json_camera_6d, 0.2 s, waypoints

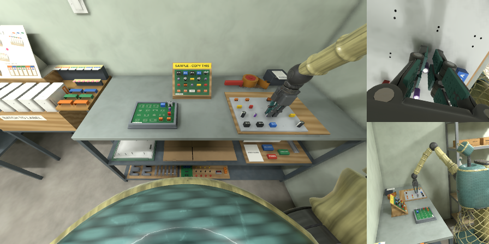R 494 -51 713, 1 65 76, 0 76 -65, 12. Base. Camera 554, 0 -65 -76
{"arm": {"position": [0.494, -0.051, 0.713], "rotation": [1.000, -0.006, -0.007, 0.000, 0.757, -0.653], "gripper": 0.012}, "base": [0.000, 0.000, 0.000]}

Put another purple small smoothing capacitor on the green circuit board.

{"arm": {"position": [0.494, -0.070, 0.690], "rotation": [1.000, 0.003, -0.014, -0.012, 0.757, -0.653], "gripper": 0.000}, "base": [0.000, 0.000, 0.000]}
